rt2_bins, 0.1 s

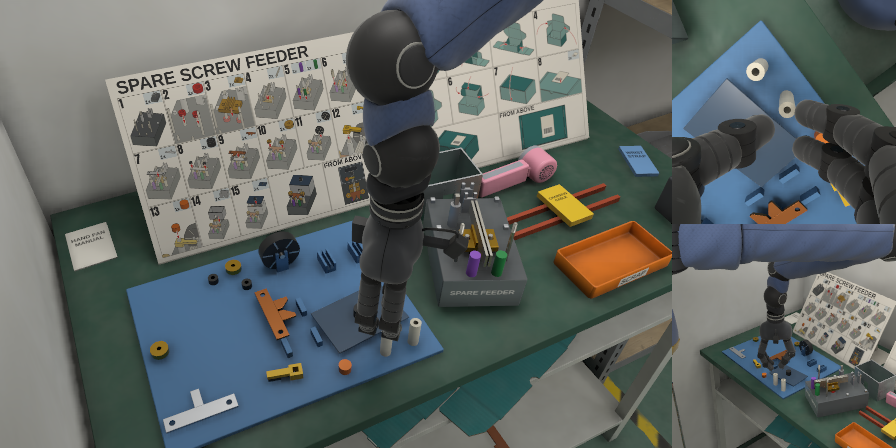R 581 -202 98, 0 0 -100, -47 88 0, 14, tips 0 -19 177, 15 17 178, -15 18 178. Base. Camera 268 198 734, 52 -51 -69, -69 -72 0

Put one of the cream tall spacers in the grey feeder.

0 128 128 126 128 128 128 228 128 126 128 128 130 128 128 129 128 128 128 128
